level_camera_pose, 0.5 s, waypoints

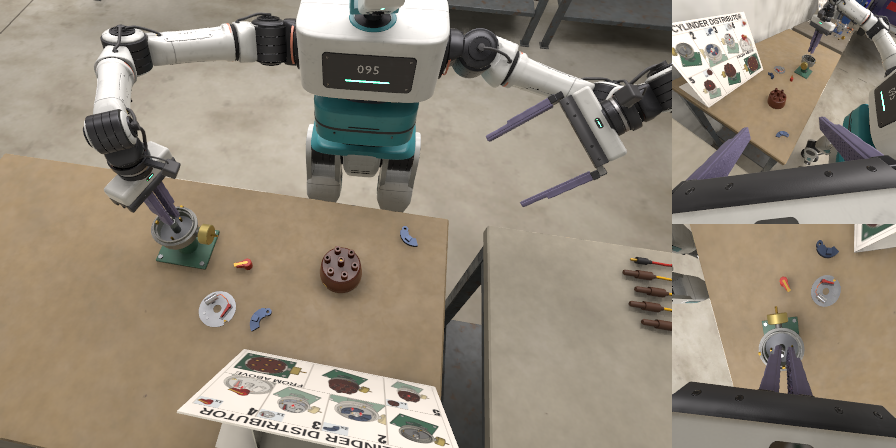R -364 735 451, 0 100 0, -44 0 -90, 11. L 326 593 467, -76 65 -10, -40 -34 85, 128. Camera 903, 0 86 50, 100 0 0
R409684363500600500456500410011 L582648367424565490460466585128

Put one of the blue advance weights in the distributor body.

R436697330501600501462501408026
